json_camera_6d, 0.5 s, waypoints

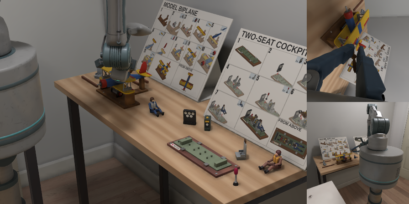R -92 -116 1746, 6 9 99, 23 -97 7, 11. Base. Camera 726, -4 -92 -39
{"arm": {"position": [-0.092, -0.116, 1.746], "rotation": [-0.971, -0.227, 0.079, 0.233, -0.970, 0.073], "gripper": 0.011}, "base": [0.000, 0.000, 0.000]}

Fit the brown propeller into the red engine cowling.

{"arm": {"position": [-0.207, -0.110, 1.781], "rotation": [-0.943, 0.331, -0.032, -0.332, -0.931, 0.153], "gripper": 0.009}, "base": [0.000, 0.000, 0.000]}
